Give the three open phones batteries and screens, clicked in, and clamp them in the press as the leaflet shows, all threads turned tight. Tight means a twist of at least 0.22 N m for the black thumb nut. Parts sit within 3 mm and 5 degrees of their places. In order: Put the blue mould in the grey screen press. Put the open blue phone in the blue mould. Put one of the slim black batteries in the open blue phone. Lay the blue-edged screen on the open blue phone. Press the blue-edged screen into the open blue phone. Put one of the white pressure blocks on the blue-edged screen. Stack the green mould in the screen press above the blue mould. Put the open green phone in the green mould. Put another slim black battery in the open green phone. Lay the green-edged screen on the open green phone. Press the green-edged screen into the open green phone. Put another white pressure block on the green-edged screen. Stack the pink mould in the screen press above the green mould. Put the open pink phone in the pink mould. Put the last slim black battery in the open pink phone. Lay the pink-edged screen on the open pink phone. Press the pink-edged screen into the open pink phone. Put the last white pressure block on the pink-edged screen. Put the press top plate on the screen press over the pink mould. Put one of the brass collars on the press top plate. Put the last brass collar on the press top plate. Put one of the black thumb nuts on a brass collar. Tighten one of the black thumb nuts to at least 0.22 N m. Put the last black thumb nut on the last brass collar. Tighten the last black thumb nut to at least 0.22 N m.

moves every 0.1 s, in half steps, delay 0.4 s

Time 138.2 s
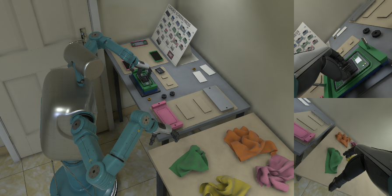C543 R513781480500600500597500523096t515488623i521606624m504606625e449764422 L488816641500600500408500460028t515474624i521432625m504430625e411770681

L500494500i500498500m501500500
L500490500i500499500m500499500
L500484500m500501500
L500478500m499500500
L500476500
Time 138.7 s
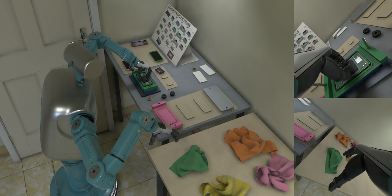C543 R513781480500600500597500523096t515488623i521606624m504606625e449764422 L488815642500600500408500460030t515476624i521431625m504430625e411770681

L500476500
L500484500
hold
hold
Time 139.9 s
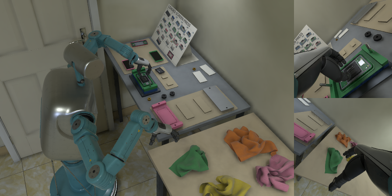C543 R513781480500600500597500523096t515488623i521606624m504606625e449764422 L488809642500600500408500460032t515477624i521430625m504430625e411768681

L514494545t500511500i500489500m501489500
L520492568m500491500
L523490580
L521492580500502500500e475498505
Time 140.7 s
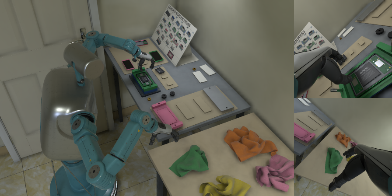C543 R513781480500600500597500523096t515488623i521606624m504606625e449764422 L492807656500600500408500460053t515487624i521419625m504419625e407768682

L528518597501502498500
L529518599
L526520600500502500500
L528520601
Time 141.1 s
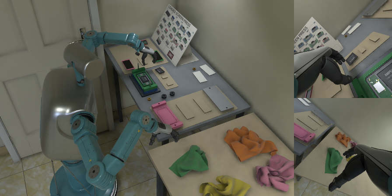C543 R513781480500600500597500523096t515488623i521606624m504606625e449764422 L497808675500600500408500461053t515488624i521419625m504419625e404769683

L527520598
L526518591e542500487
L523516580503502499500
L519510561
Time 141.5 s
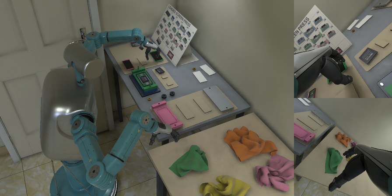C543 R513781480500600500597500523096t515488623i521606624m504606625e449764422 L502812694499600499407499462053t515488624i521419625m504419625e407770682

L513508542
L507504521
hold
L500500500
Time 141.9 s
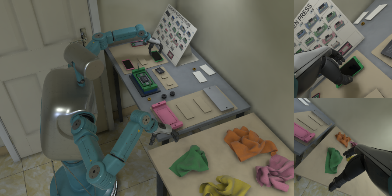C543 R513781480500600500597500523096t515488623i521606624m504606625e449764422 L508816713500600500407500463053t515488624i521419625m504419625e418771679

hold
L500500500
hold
L500508500
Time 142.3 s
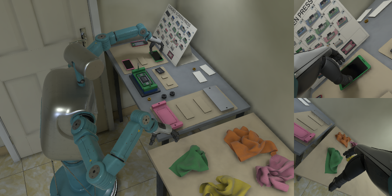C543 R513781480500600500597500523096t515488623i521606624m504606625e449764422 L509816716500600500407500463053t515488624i521419625m504419625e421771678

L501524503
L501534503
L500534500
L500524500
hold
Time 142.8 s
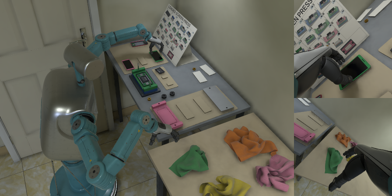C543 R513781480500600500597500523096t515488623i521606624m504606625e449764422 L509817716500600500407500463053t515488624i521419625m504419625e421771678

hold
hold
hold
Lt500495500i500503500m500503500
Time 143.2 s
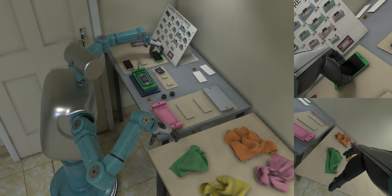C543 R513781480500600500597500523096t515488623i521606624m504606625e449764422 L509823717500600500407500463053t515488624i521419625m504419625e421774678

Lt500496500i500501500m500501500
Lt501492500i500504500m500502500
Lt501489499i500506500m500504499
Lt501489499i500507500
L500498500
L500494500
L500488500
L500482500
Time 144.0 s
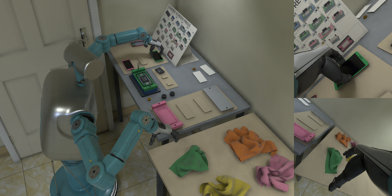C543 R513781480500600500597500523096t515488623i521606624m504606625e449764422 L509823717500600500407500463047t515484624i521422625m504420625e421774678

L500476500
L500476500
L500484500
hold
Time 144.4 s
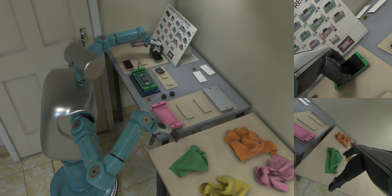C543 R513781480500600500597500523096t515488623i521606624m504606625e449764422 L509822717500600500407500463047t515484625i521423626m504420625e421774678

hold
hold
L495492479
L488484456
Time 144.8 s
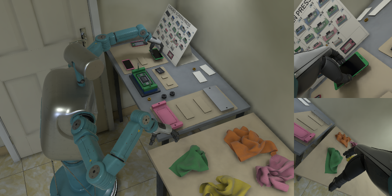C543 R513781480500600500597500523096t515488623i521606624m504606625e449764422 L508818717500600500407500463047t515484625i521423626m504420625e421772678

L484476443
L482476437
L481476435497498501500e466486510
L481476435e470486507
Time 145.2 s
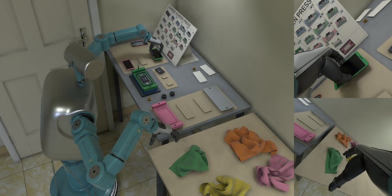C543 R513781480500600500597500523096t515488623i521606624m504606625e449764422 L508817714500600500407500463047t515484625i521423626m504420625e420772678

L481474435e470488505
L481476435
L483474436
L483474436498500499500
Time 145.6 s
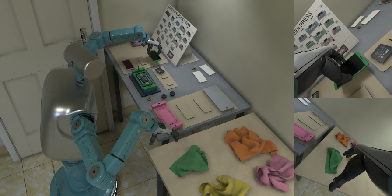C543 R513781480500600500597500523096t515488623i521606624m504606625e449764422 L504811700500600500407500462047t515484625i521423626m504420625e411770681

L484474434
L481474435500498500500
L481474435
L483474436
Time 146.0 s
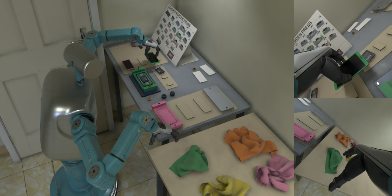C543 R513781480500600500597500523096t515488623i521606624m504606625e449764422 L500806687500600500407500462047t515484625i521423626m504420625e406768682

L484476434
L484476434
L484480438
L484486443
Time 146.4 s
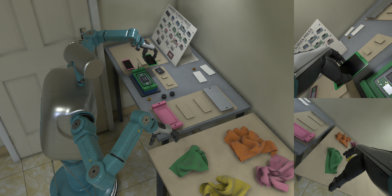C543 R513781480500600500597500523096t515488623i521606624m504606625e449764422 L496801673501600500408501461047t515484625i521423626m504420625e404767683

L483492440497498501500e511484496
L482500437
L484520443
L486542451500500500500
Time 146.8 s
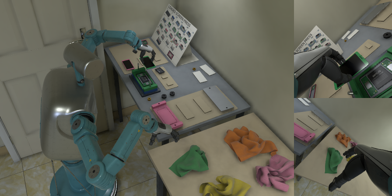C543 R513781480500600500597500523096t515488623i521606624m504606625e449764422 L493796659501600500408501461047t515484625i521423626m504420625e406765682

L490556462
L494562472
L495556482
L496544489
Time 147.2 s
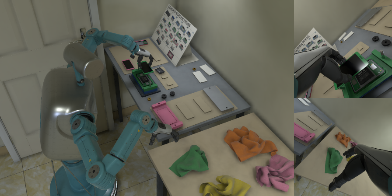C543 R513781480500600500597500523096t515488623i521606624m504606625e449764422 L489798647501600499408501460047t515484625i521423626m504420625e408763681

L497524496
hold
L500502500
hold
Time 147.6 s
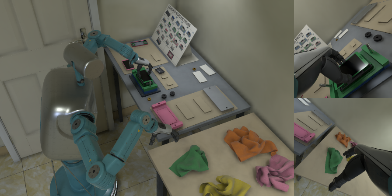C543 R513781480500600500597500523096t515488623i521606624m504606625e449764422 L488811642501600499408500460047t515484625i521423626m504420625e410768681

hold
L500504500500498500500
L500510500
L500510500
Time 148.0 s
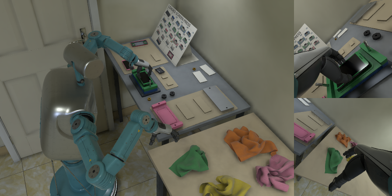C543 R513781480500600500597500523096t515488623i521606624m504606625e449764422 L488812641501600499408501460047t515484625i521423626m504420625e410768681

L500506500
L500506500
hold
hold
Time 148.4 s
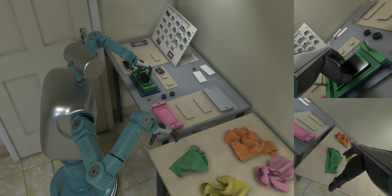C543 R513781480500600500597500523096t515488623i521606624m504606625e449764422 L488814641501600499409500459047t515484625i521423626m504420625e410769681

L500502500
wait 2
Lt501491498i500504499
Lt500496500i500501500m500502500
Lt500501500i500498500m501500500
Lt500503500i500497500m500499500
Lt500504500i500496500
Lt500504500
Lt500504500
hold
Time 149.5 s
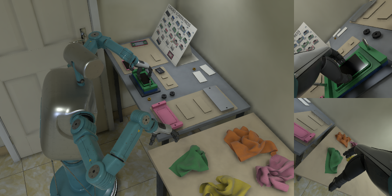C543 R513781480500600500597500523096t515488623i521606624m504606625e449764422 L488815641501600499409501459048t515484625i521422626m504420625e410769681

L500500500i500501500
L500498500t500503500
L500494500
L500490500
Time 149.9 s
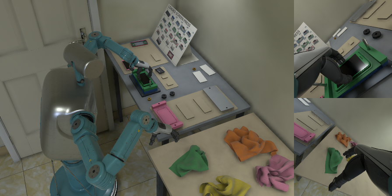C543 R513781480500600500597500523096t515488623i521606624m504606625e449764422 L488815641501600499409500459052t515487624i521419626m504419625e410769681

L500486500t500499500
L500484500
L500488500t500498500
L500494500
hold
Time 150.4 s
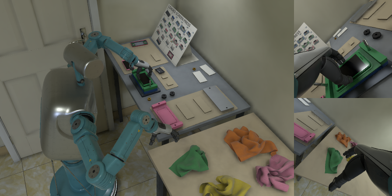C543 R513781480500600500597500523096t515488623i521606624m504606625e449764422 L488813641501600499409500459054t515489624i521420626m504419625e410769681

hold
L500504500t500497500i500503500m500503500
L498508499t500495500i500505500m500505500
L498510499502500501500t500495500i500505500m500505500
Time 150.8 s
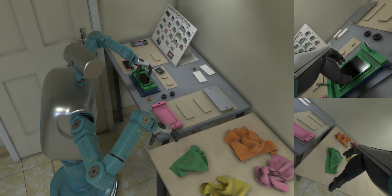C543 R513781480500600500597500523096t515488623i521606624m504606625e449764422 L488811641501600499409501459053t515487624i521420626m504419625e410768681

L498510499t500499500i500501500m501500500
L499512497t501493499i500505499m500502500
L500514500t500499500i500501500
L500514500t500496500i500504500
L500516500t500501500i500499500
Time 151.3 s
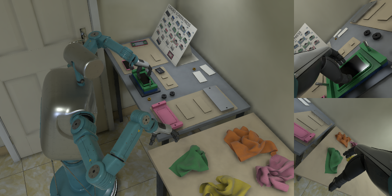C543 R513781480500600500597500523096t515488623i521606624m504606625e449764422 L488813641501600500409501459043t515483624i521424626m504424625e410769681

L500524500i500499500
L499528502
L497530501t500501501e500502500
L497532501i500498500
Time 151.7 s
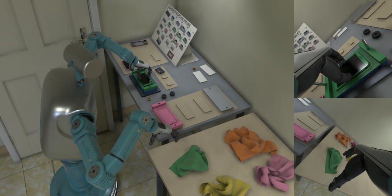C543 R513781480500600500597500523096t515488623i521606624m504606625e449764422 L488814641501600500409501459039t515480624i521427625m504425625e410769681

Lt500499501i500501500
L497530501t501495500i500504500m500502500
L497518501t501493500i500505500
L497504501
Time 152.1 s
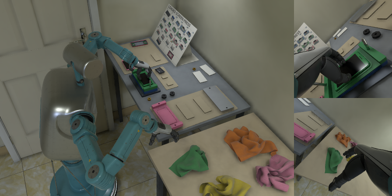C543 R513781480500600500597500523096t515488623i521606624m504606625e449764422 L488815641502600500409501459039t515480624i521427625m504426625e410769681

L497492501t501495500i500503500
L497480501t500498500i500501500
L500472500t500505500i500496500m500499500
L500472500t500506500m500498500
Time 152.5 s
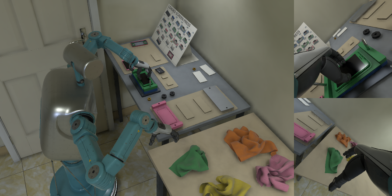C543 R513782480500600500597500523096t515488623i521606624m504606625e449764422 L488815641501600499409501459038t515480624i521427625m504427625e410769681

hold
L500494500
hold
R500500500 L500500500
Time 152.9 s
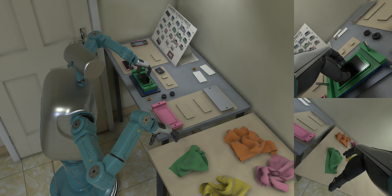C543 R513781480500600500597500523096t515488623i521606624m504606625e449764422 L487811641501600500409500459033t515476624i521428625m504427625e410768681

B506500500
B518499500
B534497500
B547496500
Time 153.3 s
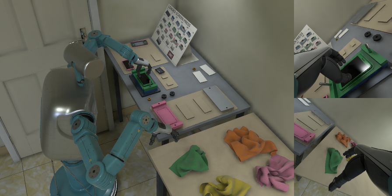C543 R513781480500600500597500523096t515488623i521606624m504606625e449764422 L487809641501600500409501459040t515481624i521426625m504426625e410767681

B554496500
B554496500
B548496500
B538497500
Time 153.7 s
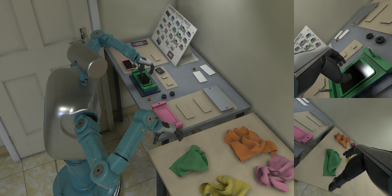C543 R523781482500600500597500523096t515488623i521606624m504606625e462764424 L497809643501600500409501459040t515481624i521426625m504426625e423767683

B524498500
hold
hold
hold
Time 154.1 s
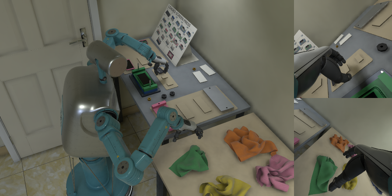C543 R543782485500600500597500523096t515488623i521606624m504606625e479764427 L517809646500600500409500459040t515481624i521426625m504426625e440767686

hold
hold
hold
L519502503t500501500i500498500m500499500
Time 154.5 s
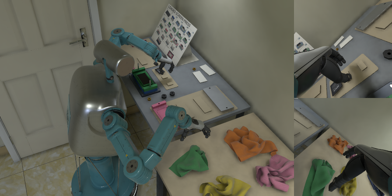C543 R549781486500600500597500523096t515488623i521606624m504606625e485764427 L523809647501600500409501459040t515481624i521426625m504426625e446767687

L544506506500502500500t500507500i500493500m500493500
L567510509t500509500i500491500m500491500
L581512511500504500500
L594512513
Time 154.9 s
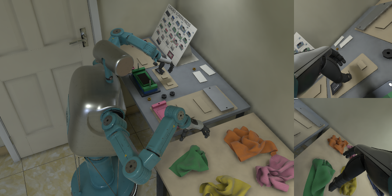C543 R549781486500600500597500523096t515488623i521606624m504606625e485764427 L523809647501600500409501459040t515481624i521426625m504426625e446767687

L598514513500504500500e567500469
L601514512501504498500e563500467
L601512512501504498500e567502460
L600514514501504498500e567506455
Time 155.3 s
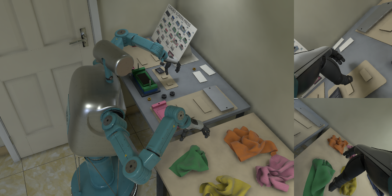C543 R549781486500600500597500523096t515488623i521606624m504606625e485764427 L536811649500600500408500461056t515489624i521417625m504417625e455768684

L600512514501504498500
L592512512501504498500
L580510511501504498500
L560508510
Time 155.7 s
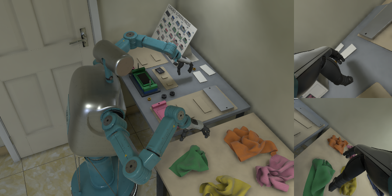C543 R549781486500600500597500523096t515488623i521606624m504606625e485764427 L557814651499600500407499463058t515490624i521417625m504416625e469768677

L544506506502502496500
L523502503
hold
hold
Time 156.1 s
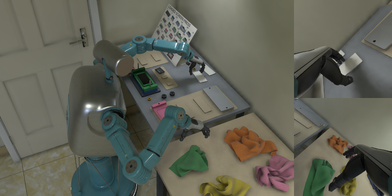C543 R549781486500600500597500523096t515488623i521606624m504606625e485764427 L576816654499600500406499466058t515490624i521417625m504416625e483770665

hold
hold
hold
L499500502
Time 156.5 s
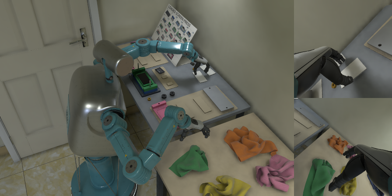C543 R549781486500600500597500523096t515488623i521606624m504606625e485764427 L582817655500600500406500467058t515490624i521417625m504416625e487771661

hold
hold
hold
L499514502
L497526505499500502500
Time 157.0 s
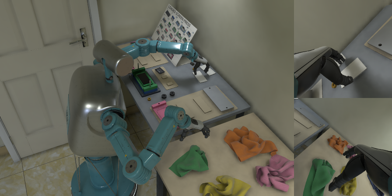C543 R549781486500600500597500523096t515488623i521606624m504606625e485764427 L582817655500600500406500467058t515490624i521417625m504416625e487771661

L497536505
L498536504
L497532501
L499522502
L500512500
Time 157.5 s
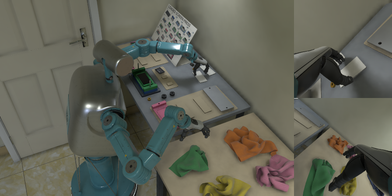C543 R549781486500600500597500523096t515488623i521606624m504606625e485764427 L581820655500600500406500467058t515490624i521417625m504416625e486772661

hold
hold
Lt500496500i500503500m500502500
L500504500499498502500t500494500i500505500m500505500
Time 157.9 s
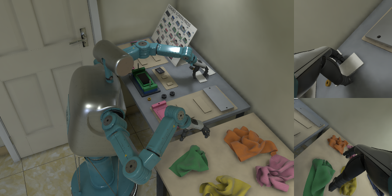C543 R549781486500600500597500523096t515488623i521606624m504606625e485764427 L581826656500600500406500467058t515490624i521417625m504417625e486776661

hold
Lt500496500i500505500m500505500
Li500502500m501500500
Lt500493500i500504500m500501500
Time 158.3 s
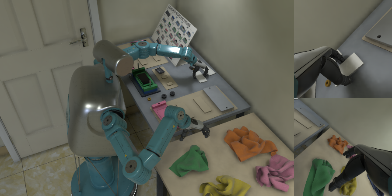C543 R549781486500600500597500523096t515488623i521606624m504606625e485764427 L581826656500600500406500467056t515489624i521417625m504417625e486776661

Lt501489499i500505500m500502500
L497502501t501490499
L497496501t500490499i500507499m500504499e499490502
L500488500i500508499m500505499
L500476500
L500468500
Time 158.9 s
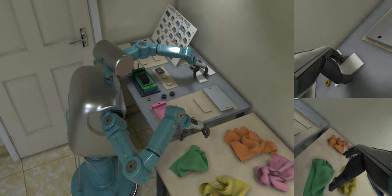C543 R549781486500600500597500523096t515488623i521606624m504606625e485764427 L581826656500600500406500466050t515484624i521420625m504419625e486775661

L500468500
L500480500
hold
hold
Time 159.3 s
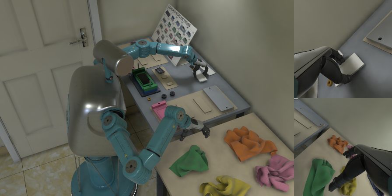C543 R549781486500600500597500523096t515488623i521606624m504606625e485764427 L581823656500600500406499466049t515485624i521421625m504420625e486773661

B498500500
B491499500
L500498500 B479496500
B464493500
B452492500
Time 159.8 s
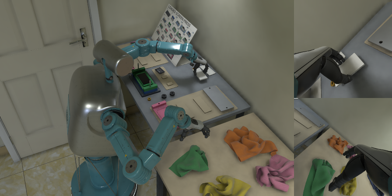C543 R549781486500600500597500523096t515488623i521606624m504606625e485764427 L581819656499600500406499466049t515485624i521421625m504420625e486772661

B445491501
B444490501
B447491500
B455492500
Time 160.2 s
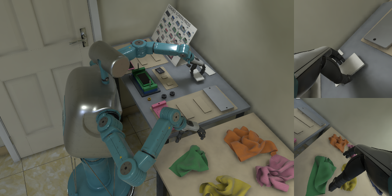C543 R541782482500600500597500523096t515488623i521606624m504606625e477764424 L573820653499600500406499466049t515485624i521421625m504420625e478772658

B467494500
B482497500
hold
Lt501489499i500506500
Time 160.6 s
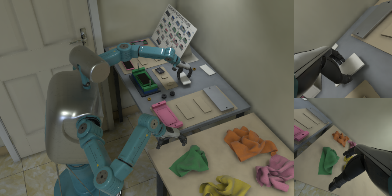C543 R519781473500600500597500523096t515488623i521606624m504606625e455764415 L550819643500600500406500466049t515485624i521421625m504420625e456772648

hold
hold
hold
hold
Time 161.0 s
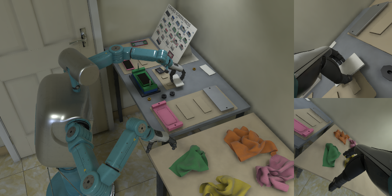C543 R510781469500600500597500523096t515488623i521606624m504606625e446764411 L542819640500600500406500466049t515485624i521421625m504420625e447772645

L479492501
L460484500500498500500
L445478502
L441478502499498502500
